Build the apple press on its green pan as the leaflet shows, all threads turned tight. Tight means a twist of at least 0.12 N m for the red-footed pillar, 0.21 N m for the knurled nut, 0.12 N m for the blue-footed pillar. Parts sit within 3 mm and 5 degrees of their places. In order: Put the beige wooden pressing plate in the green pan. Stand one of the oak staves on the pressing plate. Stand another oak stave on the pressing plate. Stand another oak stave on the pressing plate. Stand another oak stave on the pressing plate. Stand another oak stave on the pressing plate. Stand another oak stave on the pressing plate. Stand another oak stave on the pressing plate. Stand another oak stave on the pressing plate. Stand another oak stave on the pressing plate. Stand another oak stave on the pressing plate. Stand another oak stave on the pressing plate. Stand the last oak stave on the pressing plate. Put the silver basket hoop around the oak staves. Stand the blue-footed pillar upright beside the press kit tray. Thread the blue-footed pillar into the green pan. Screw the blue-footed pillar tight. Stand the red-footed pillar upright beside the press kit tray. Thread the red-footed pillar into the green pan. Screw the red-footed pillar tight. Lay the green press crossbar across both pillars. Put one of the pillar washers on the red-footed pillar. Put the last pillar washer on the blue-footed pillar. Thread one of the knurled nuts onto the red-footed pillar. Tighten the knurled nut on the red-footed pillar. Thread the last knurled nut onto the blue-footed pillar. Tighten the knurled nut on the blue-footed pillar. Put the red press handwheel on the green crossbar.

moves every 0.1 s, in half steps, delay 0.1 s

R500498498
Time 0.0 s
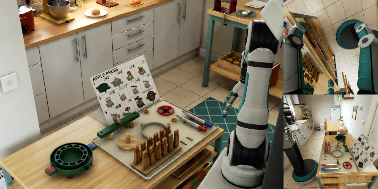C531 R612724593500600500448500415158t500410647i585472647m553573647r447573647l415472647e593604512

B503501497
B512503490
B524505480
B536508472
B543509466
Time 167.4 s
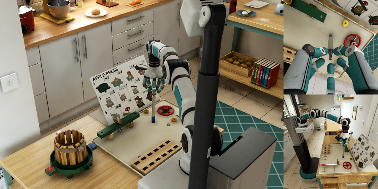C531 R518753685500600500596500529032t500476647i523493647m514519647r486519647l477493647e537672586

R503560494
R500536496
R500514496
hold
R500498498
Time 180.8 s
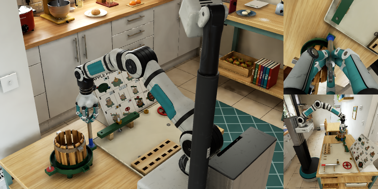C531 R437754620500600500532500405016t500484647i515495647m509512647r491513647l484495647e502646555

R504498500502606500500t500508496i489504494m494493495r506490494l511502494
R504496500502608500500t500509496i488504493m493492494r507489493l513502494
R502496500500608500500
R504496500500606502500r506488493
R504496500500606500500m492491494l513502493
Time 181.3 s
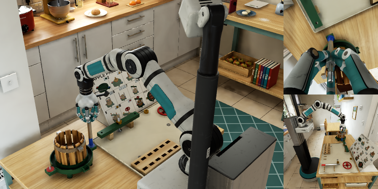C531 R437754620500600500439500421015t500485647i515495647m510512646r492513647l485496647e502646555

R504498500500608500500
R502498500500608500500
R504496500500606500500
R504496500500606500500
R504498500500608500500
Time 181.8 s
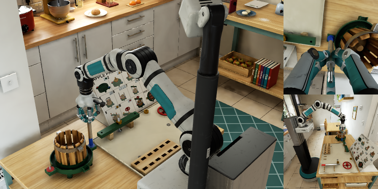C531 R437754620500600500400500508015t500485647i515495647m510512646r491513647l485496647e502646555

R504498500500608500500
R504496500500608502500
R504498500500606502500
R504498500500606500500
R504496500500608500500
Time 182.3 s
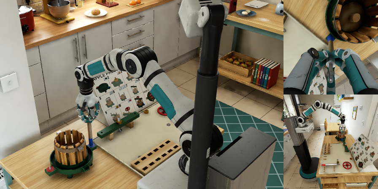C531 R437754620500600500453500588015t500485647i515495647m510512646r491513647l485496647e502646555

R504498500500608500500
R504498500500608500500
R504496498500606500500
R504498498502606500500t500509495m491492493r505488493l513501493
R504498500502608500500
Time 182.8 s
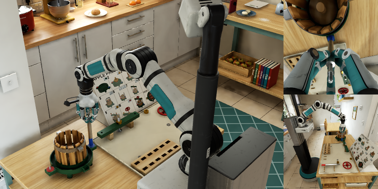C531 R437754620500600500549500587015t500485647i515495647m510512646r491513647l485496647e502646555

R504496500500608500500
R504498500500606500500
R502498498500606500500
R502496498500608500500
R504498500500608500500
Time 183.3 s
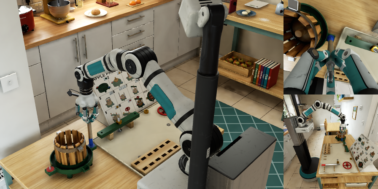C531 R437754620500600500600500506015t500484647i515495647m509512646r491512647l485495647e502646555

R504498500502596500500
R502496498502558500500
R502496498500520500500
hold
Rm493492494
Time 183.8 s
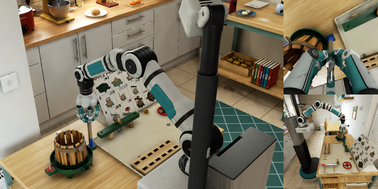C531 R437754620500600500582500443015t500484647i514495647m509512646r491512647l485495647e502646555

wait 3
R502496498
hold
hold
R502496498500498500500t500506496i492502495m495494496r504491495l509501495
R502496498500496500500t500502499i498501499m499498499r501497499l503500499
R502496498500488500500t500499500i501500500m500501500r500501500l499500500
R502496498500476500500m500501500
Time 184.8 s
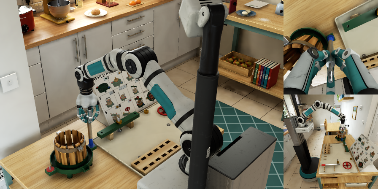C531 R437754620500600500583500445016t500484647i515495647m509513646r491513647l485495647e502646555

R502496498500446500500r499501500l499500500
R502498500500414500500t500499500i500499500m500500499
R504498500500398500500t500497499i502498499m502502499r498503499l497499499
R504498498500396500500t500496499i503498499m503503499l496499499
R502498500500396502500t500497500r498502500l497499500
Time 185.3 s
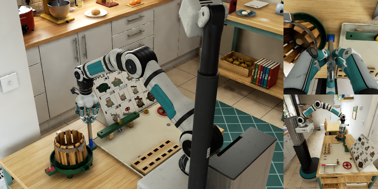C531 R437754620501600500600499500020t500481647i517495647m510515646r489514647l483494647e502646555

R502498500500396500500m501501500r499502500
R504498500500396500500m500500501
R504498498500396500500m500500501
R504498500500398500500
R502498500498398500500
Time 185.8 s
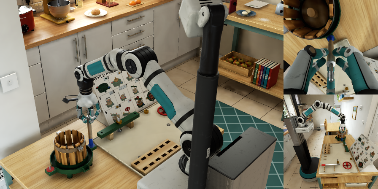C531 R437754620500600501556499583027t500478647i520493646m512517646r488517646l480493647e502646554

R502500500498396500500
R504500500500396500500
R504498498500396500500
R502496498500396500500
R502496498500396500500
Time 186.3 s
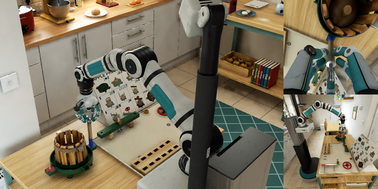C531 R437754620500600500464500593027t500478647i520493646m512517646r488517646l480493647e502646555

R502498500500396500500
R504498500500396500500
R504498500500396500500
R504498500500398500500
R502498498500398500500
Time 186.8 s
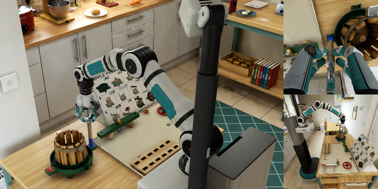C531 R437754620500600500403500522027t500478647i520493646m512517646r488517646l480493647e502646555

R502498498500396500500
R502498500500396500500
R504498500500396500500
R504498500500396500500
R502498498500396500500
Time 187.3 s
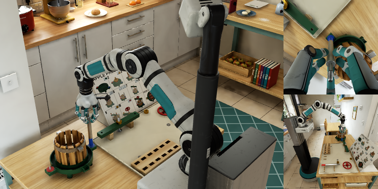C531 R437754620500600500426500433027t500478647i520493646m512517646r488517646l480493647e502646555

R502498498500396500500
R502498498500396500500
R504498500500396500500
R504498500500396500500
R504498500500406500500
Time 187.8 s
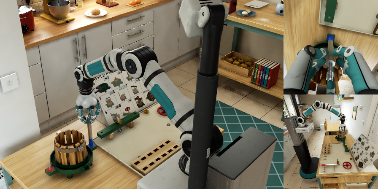C531 R437754620500600500514500401027t500478647i520493646m512517646r488517646l480493647e502646555

R502498500500444500500
hold
hold
hold
hold
hold
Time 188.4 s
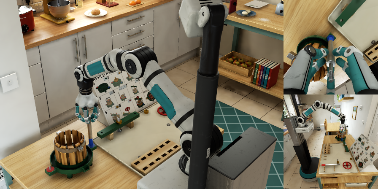C531 R437754620500600500555500417027t500478647i520493646m512517646r488517646l480493647e502646555

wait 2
R504498500500502500500t500502500i499501500m499498500r501499500l502501500
R504498500500504500500t500505500i496501500m497496500r502496500l505502500
R504498500500508500500t500505500
R502498498500512502500t500505500i496501500m497496500r502496500l505502500
R502498498500518502500t500505500i496502500m497496500r503496500
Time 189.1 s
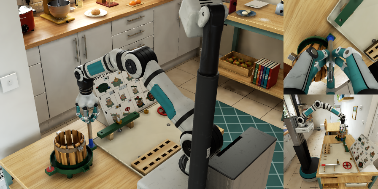C531 R437754620500600500551500414019t500483647i517494646m510514647r489514646l483495647e502646555

R504498498500532500500t500500499i496502500m500500499r503496500l501500499
R504500498500562500500t500503498i497501498m497497497r502498498l505501497
R502500500500590500500t500507496i493502495m494493495r504494495l510502494
R504500500500604500500t500510495i489504493m492490494r506491493l514504493
R504498500500608500500t500510495m492489493r507490493
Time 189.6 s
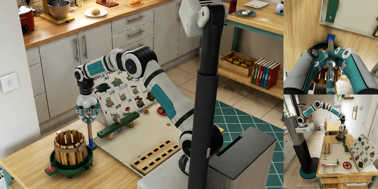C531 R437754620500600500499500400016t500484647i515495646m509513646r491513646l485496646e502646555

R504498498500608500500
R504498498500608500500
R502498498500606500500l513503493
R502498498500606500500
R504498498500608500500
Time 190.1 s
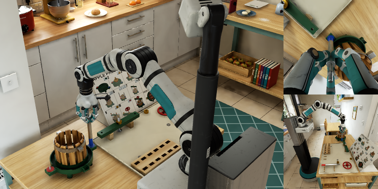C531 R437754620500600500415500447015t500485646i515495646m509512646r491513646l485496647e502646555

R504498500500608500500
R504498500500606500500
R502498498500606502500
R502498498500608502500
R504498500500608500500
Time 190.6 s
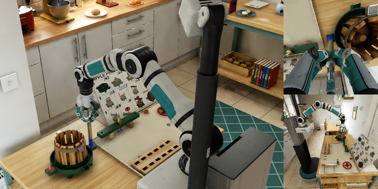C531 R437754620500600500410500543015t500485646i515495646m509513646r491513646l485496647e502646555

R502498500500608500500
R502498498500606500500
R504498498500606500500
R502498500500608500500
R502498500500608500500i489504494m492490494r505490494
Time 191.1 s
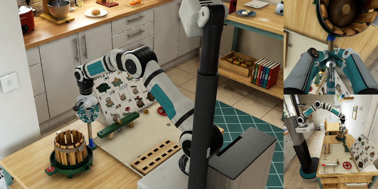C531 R437754620501600500487500599015t500485646i515495646m509512646r491513646l486496647e502646555

R504498498500606502500
R504498500502606502500
R502498500502608500500
R502498498500608500500
R504498500500608500500
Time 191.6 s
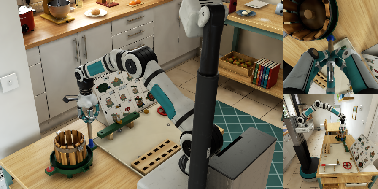C531 R437754620500600500577500564015t500485646i515495646m509513647r491513646l486496647e502646555

R504498500500606500500
R504498498500606500500
R504498498500608500500
R504498500500608500500
R502498500500586500500
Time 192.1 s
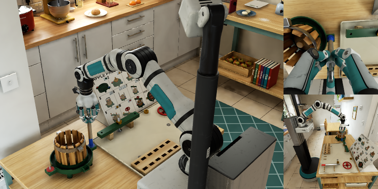C531 R437754620500600500595500470015t500485647i515495646m509512647r491512646l486495647e502646555

R504498498500544500500
hold
R504498500500502500500
hold
hold
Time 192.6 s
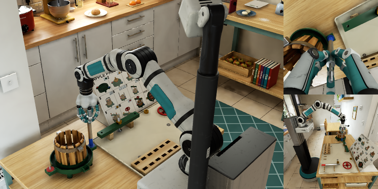C531 R437754620500600500582500443015t500485647i515495646m509512647r491512646l485495647e502646555

R502498498500498500500t500505498i494502497m496494497r503495497l507502497
R502498498500494500500t500501500i499500500m500499500r500499500l501500500
R504498500500488500500t500499500i501500500m500501500r500501500l499500500
R504498500500476500500m500501500r500501500
R502500498500444500500t500499499i501500499m501501499r500501499l499500499
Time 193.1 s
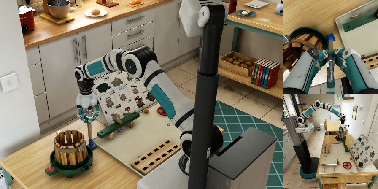C531 R437754620500600500586500449018t500483647i516495647m509514647r490513647l484495648e502646555

R502500498500414502500r499501499
R504498500500400502500t500496500i504498500m503503500r498503500l497499500
R504496500500396500500t500497500r498502500l497499500
R502498500500396500500i502499500m502502500l497499500
R502498500500396500500r500501500
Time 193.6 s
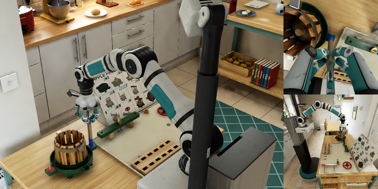C531 R438754620500600500596500529025t500479647i520493646m512517647r488516646l481494647e502646555

R502498500500396500500r500501501
R502498498500396500500
R504498498500396500500
R504498500500396502500i500500501
R504498500500396500500
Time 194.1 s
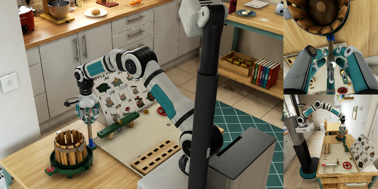C531 R437754620500600500530499595026t500479647i520493646m512517646r488517647l480493647e502646555

R504498500500398500500
R502498498498398500500
R502498498498396500500
R502498500500396500500
R502498500500396500500
